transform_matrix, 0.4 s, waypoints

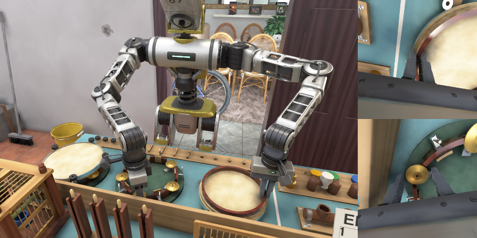R 537 -33 845, 0 0 -100, -84 -55 0, 54. L 446 356 857, 0 0 -100, 0 -100 0, 8. Base. Camera 998 214 1398, -85 -21 -48, -25 97 0
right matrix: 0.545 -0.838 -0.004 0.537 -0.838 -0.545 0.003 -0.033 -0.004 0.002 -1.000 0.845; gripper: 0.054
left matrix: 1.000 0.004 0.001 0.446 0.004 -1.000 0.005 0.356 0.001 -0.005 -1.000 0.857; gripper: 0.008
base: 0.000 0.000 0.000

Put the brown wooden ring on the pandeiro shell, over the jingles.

right matrix: 0.653 -0.757 -0.003 0.532 -0.757 -0.653 0.002 -0.044 -0.003 0.001 -1.000 0.884; gripper: 0.050
left matrix: 1.000 0.004 0.003 0.446 0.004 -1.000 0.004 0.328 0.003 -0.004 -1.000 0.895; gripper: 0.000
base: 0.000 0.000 0.001
